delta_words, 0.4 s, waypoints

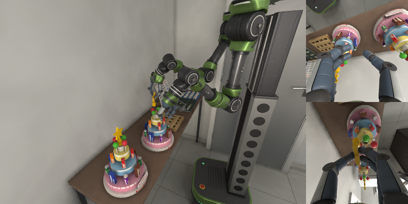R -8 360 871, -18 97 -18, 85 6 -52, 5, tips 0 -11 145, 12 10 147, -12 12 146. L 45 382 636, -21 94 27, -79 0 -62, 27, tips 0 23 145, 12 -22 147, -12 -21 147. Base. Camera 1514, -2 42 91, 100 5 0

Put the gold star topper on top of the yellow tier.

R right 9 up 11 near 41 tipnear 1 ccw 3 close 5t500509496i500490495m500493497 L right 0 tipaway 0 close 1t500499500i500500500m500500500 B500500500
